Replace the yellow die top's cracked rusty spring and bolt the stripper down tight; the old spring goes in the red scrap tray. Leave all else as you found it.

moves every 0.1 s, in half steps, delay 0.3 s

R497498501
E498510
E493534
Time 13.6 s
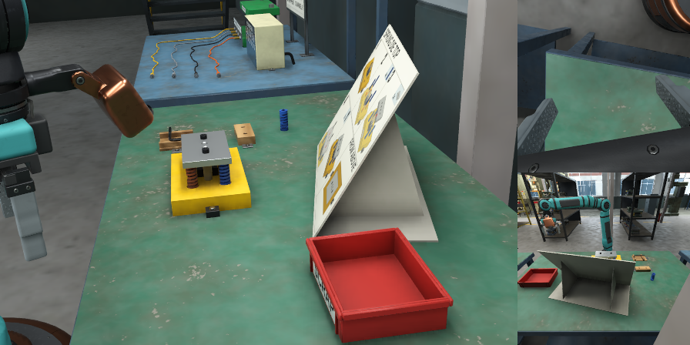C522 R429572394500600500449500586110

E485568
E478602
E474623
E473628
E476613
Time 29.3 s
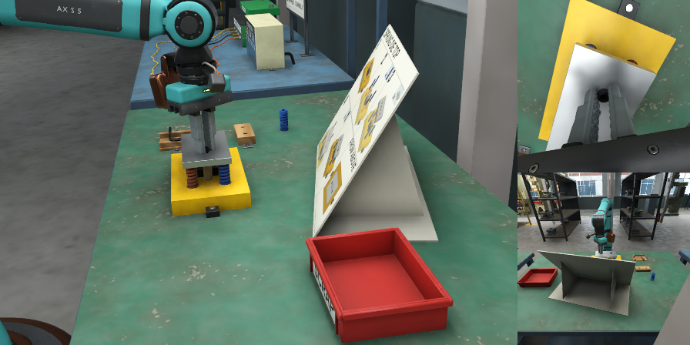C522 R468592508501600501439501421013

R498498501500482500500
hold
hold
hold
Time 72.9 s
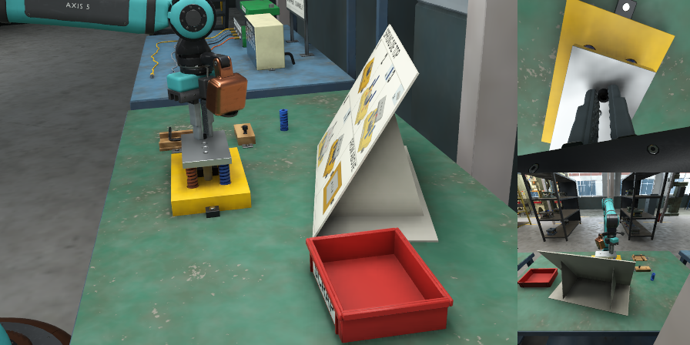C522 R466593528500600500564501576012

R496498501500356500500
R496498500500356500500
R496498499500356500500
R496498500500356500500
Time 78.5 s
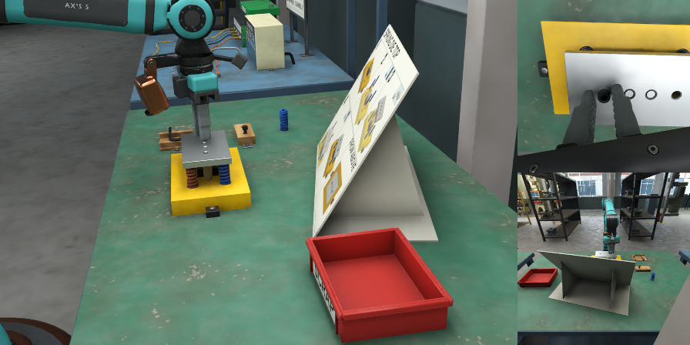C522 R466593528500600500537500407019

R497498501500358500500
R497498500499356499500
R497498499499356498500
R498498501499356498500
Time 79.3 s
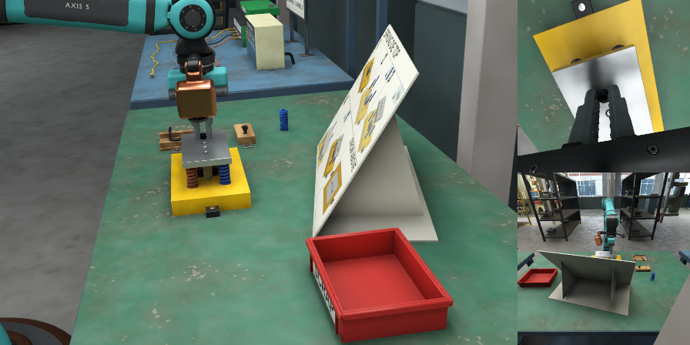C522 R466593528500600500597500524012

R497498500501356498500
R496498501502356499500
R496498500500356500500
R496498501500356500500
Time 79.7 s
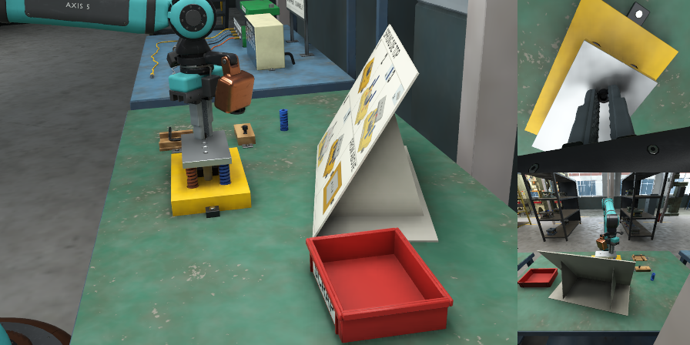C522 R466593528500600500547500588012

R496498500500356500500
R496498499500356500500
R496498501500356500500
R496498500500356500500
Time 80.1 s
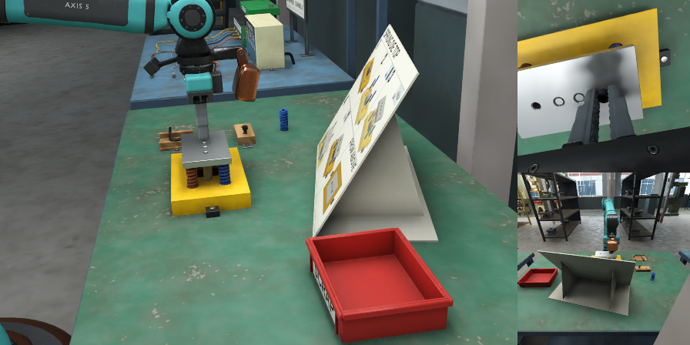C522 R466593528500600500467500594012

R497498500499356501500
R497498499499356503500
R497498499499356503500
R496498499500356502500
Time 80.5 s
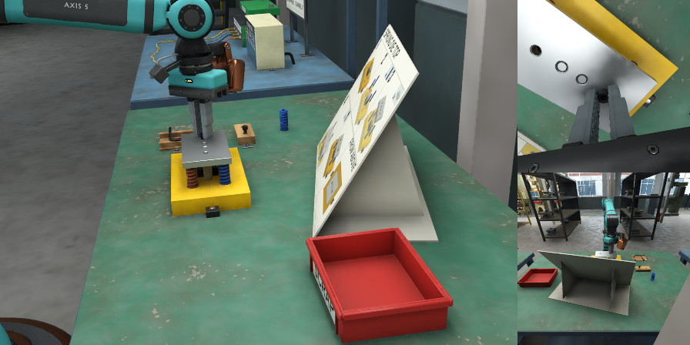C522 R466592528501600500408501539012

R496498500500356500500
R498498500500356500500
R498498499500356500500
R497498500499356502500
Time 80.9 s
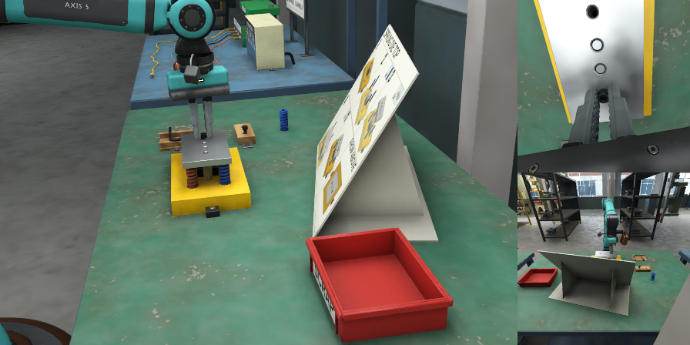C522 R466592528500600500409500458012

R497498500500364500500
R497498499500402500500
hold
R498498500498482500500
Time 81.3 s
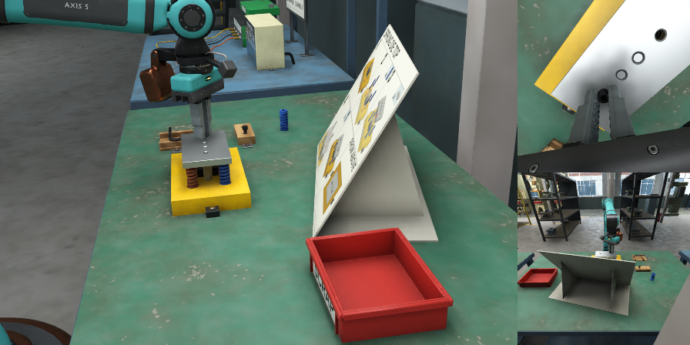C522 R466592528500600500470500405012

hold
hold
hold
R498498500500546500510
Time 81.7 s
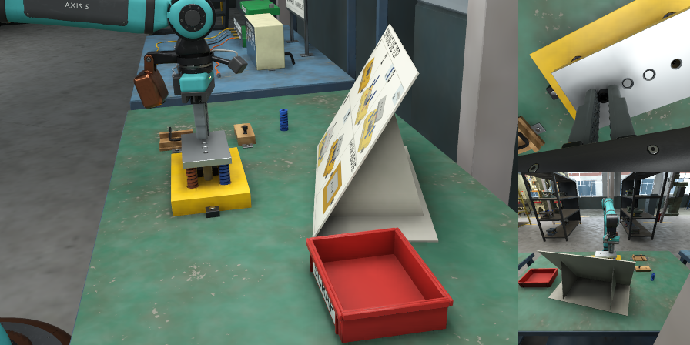C522 R466592528500600500492500400012

R498498500500592500507
R498498500500632500500
R498498501499642498500
R497498499499644498500
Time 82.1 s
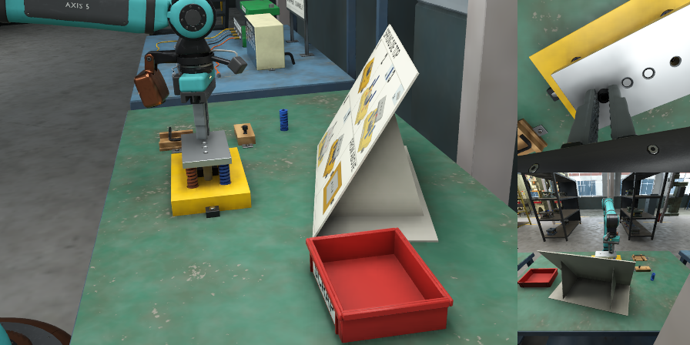C522 R466592528500600500473500404019

R497498500502644499500
R497498500501644498500
R497498501501644498500
R498496499500644500500
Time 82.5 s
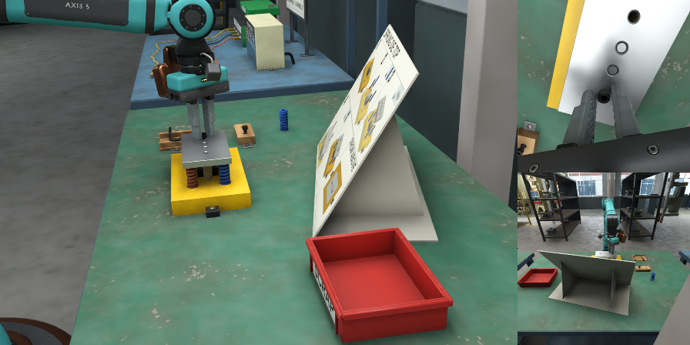C522 R466593528500600500411500454019

R498496500500644500500
R498498498500644500500
R498498501500644500500
R497498499502644499500
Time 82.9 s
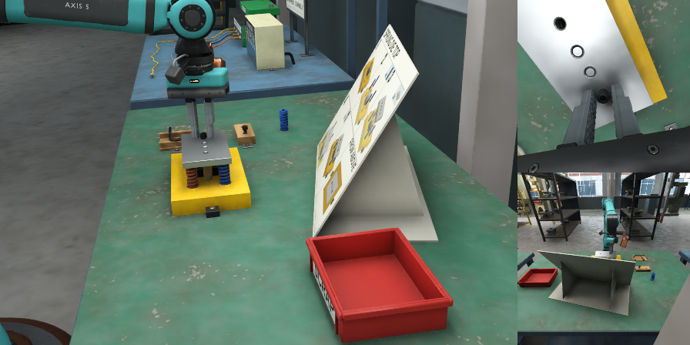C522 R466592528500600500406500535019

R497498500501644499500
R497498501500644500500
R497498501498644499500
R498498500498644500500
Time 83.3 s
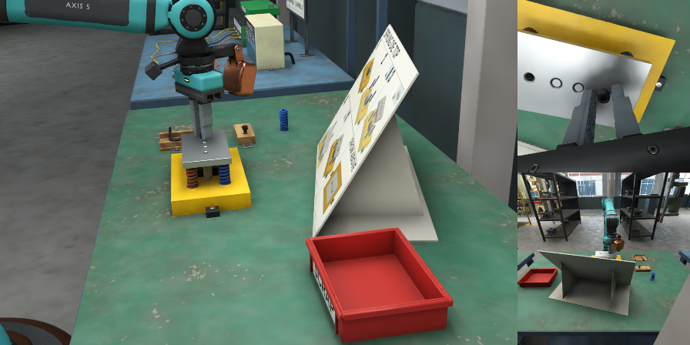C522 R466593528500600501463499593019

R498498500498644500500
R498498500500644500500
R498498501500644500500
R497498500500644500500
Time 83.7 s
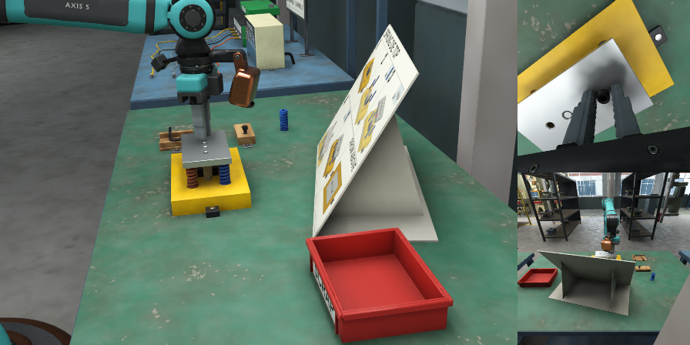C522 R466593528500600500544500590019

R497498500500644500500
R497498501500644500500
R498498501500644500500
R498498500500644500500
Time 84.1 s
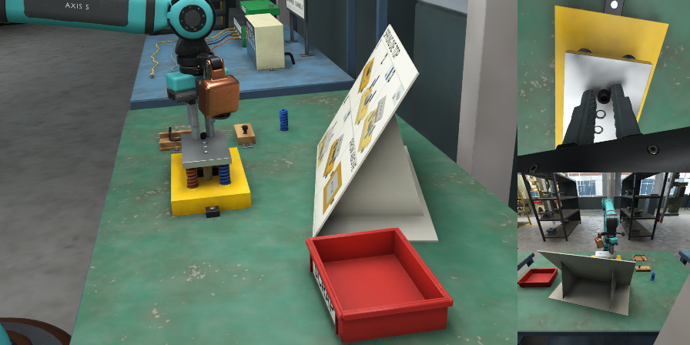C522 R466593528500600500596500528019

R498498500500644500500
R497498499500644500500
R497498499500636500500
R497496500500598500500
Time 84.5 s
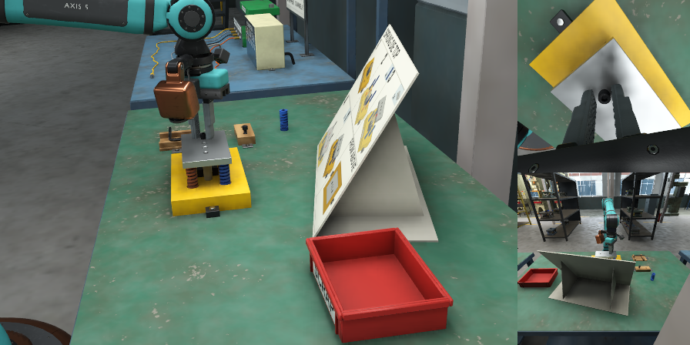C522 R466593528500600500585500448019

R497496500500554500500
hold
hold
hold
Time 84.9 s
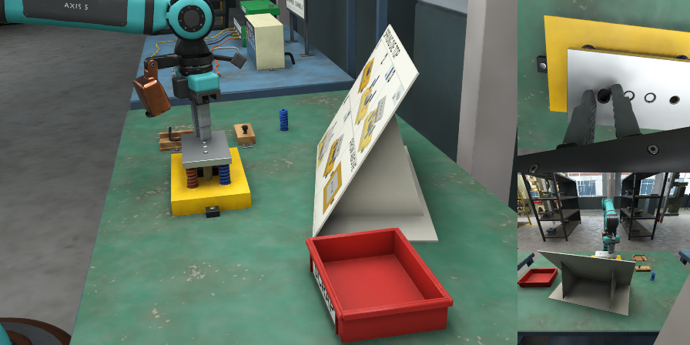C522 R466593528501600500538500408019

hold
R498498499500452500481
R498498499500406500500
R497498501500368500500
R499498502500358500500
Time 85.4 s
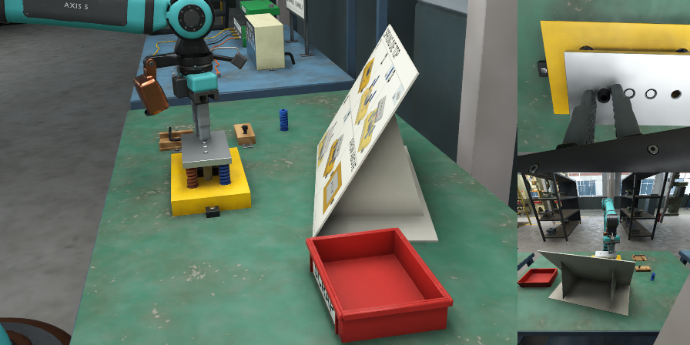C522 R466593528500600500537500407018

R499498501500356500500
R498498501500356500500
R498498501500356500500
R498498502500356500500
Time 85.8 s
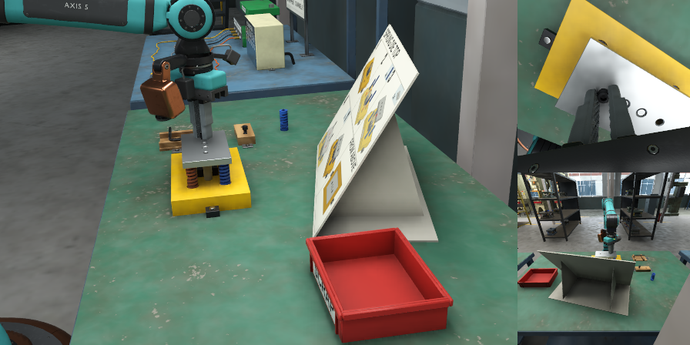C522 R466593528500600500589500454012

R498498502500356500500
R498498501500356498500
R497498501501356498500
R496498502501356498500
